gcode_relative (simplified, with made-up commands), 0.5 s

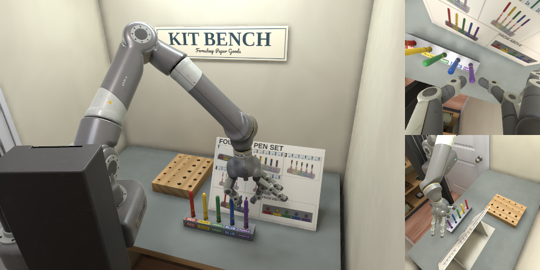R 287 -403 166, 0 -6 -100, 7 -100 6, 25, tips 0 -25 176, 30 122 159, 0 23 178, -30 125 157. Base. Camera -603 -365 875, 89 10 -45, 8 -100 -6

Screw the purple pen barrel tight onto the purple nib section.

G91 G1 X-0.1 Y0.4 Z0.3 A-0.1 B0.0 C59.3 S25.3
